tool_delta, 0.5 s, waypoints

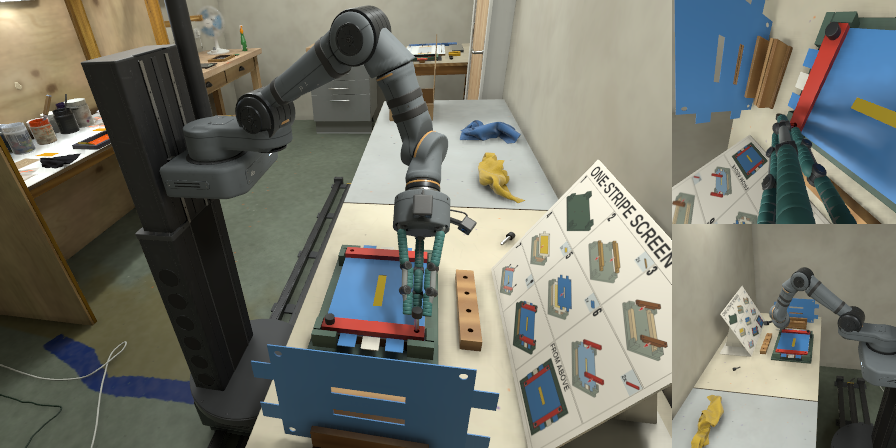R 104 483 506, -15 67 -73, -79 36 49, 21. Base. Camera 572, -4 52 85, 100 7 0

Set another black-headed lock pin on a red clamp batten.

R492505507500500500489 B500500500
